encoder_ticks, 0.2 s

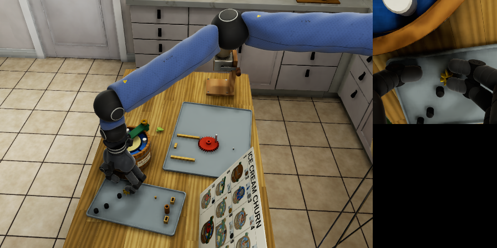R joints 85 11 -106 60 -72 4 -25, 930 -20 18, 0 1 -100, -97 24 0, 36, tips 0 -30 159, 15 28 160, -15 29 160. Torso joints 873. Base. Camera 581 627 947, 14 -73 -67, -98 -20 1
3015,2169,843,2735,1224,2089,1762,36,0,-30,159,15,28,160,-15,29,160,873,0,0,2048

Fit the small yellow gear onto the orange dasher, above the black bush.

3027,2169,822,2748,1235,2104,1777,37,0,-30,159,15,28,160,-15,33,163,870,0,0,2048
